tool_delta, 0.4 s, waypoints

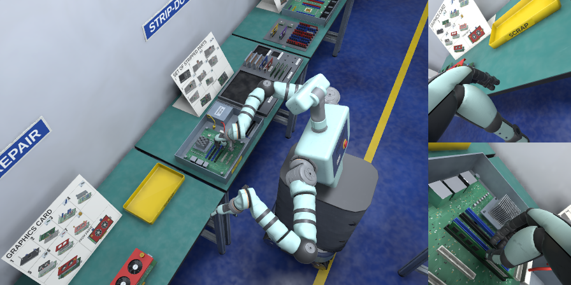R -55 1448 1040, -1 100 1, -87 -1 50, 9, tips 13 28 105, 17 50 106, 3 50 105. L -40 1399 634, 0 100 0, 100 0 3, 81, tips 13 10 103, 18 -89 104, 3 -90 105. Base. Camera 1511, -5 80 59, 100 6 0

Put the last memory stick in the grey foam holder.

R501499523500500500501t500500500m500501500 L500500500 B500500500
